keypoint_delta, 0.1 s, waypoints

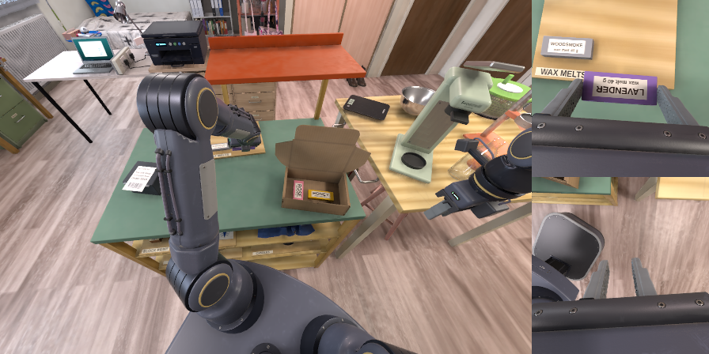R 414 416 217, -2 100 8, 98 0 21, 30. L -96 558 610, -17 82 55, 98 8 18, 97. Base. Camera 649, 0 79 62, 100 0 0

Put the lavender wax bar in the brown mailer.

R500500501499500499499500499 L507487474491505490510503498 B500500499
